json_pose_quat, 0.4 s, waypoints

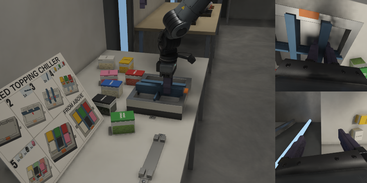R 255 -194 297, 0 0 -100, 0 100 0, 94. L 83 453 81, 0 0 -100, 17 99 0, 20. Base. Camera 58 1447 594, 13 -87 -47, -99 -14 -2
{"right": {"position": [0.255, -0.194, 0.297], "rotation": [0.000, 0.000, 1.000, 0.000], "gripper": 0.094}, "left": {"position": [0.083, 0.453, 0.081], "rotation": [0.000, -0.084, -0.996, -0.001], "gripper": 0.020}, "base": [0.000, 0.000, 0.000]}

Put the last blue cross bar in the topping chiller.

{"right": {"position": [0.255, -0.194, 0.296]}, "left": {"position": [0.083, 0.453, 0.059], "rotation": [-0.001, -0.084, -0.996, -0.001], "gripper": 0.000}}
